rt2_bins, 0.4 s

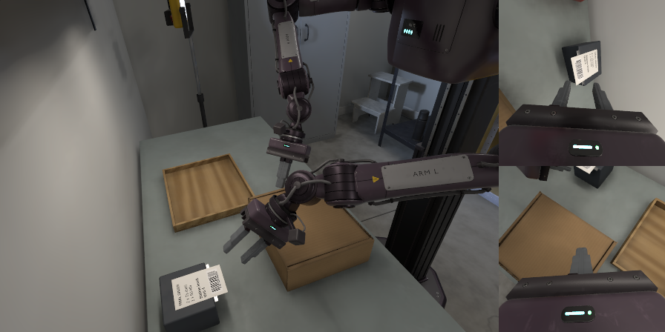R 513 -7 151, 43 36 -83, 65 -76 0, 0. L 696 164 138, 75 -4 -66, 64 -23 74, 42. Base. Camera 775 568 647, -24 -79 -56, -94 33 -6

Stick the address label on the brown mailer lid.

0 128 128 128 128 128 128 254 139 132 111 101 122 159 157 128 128 128
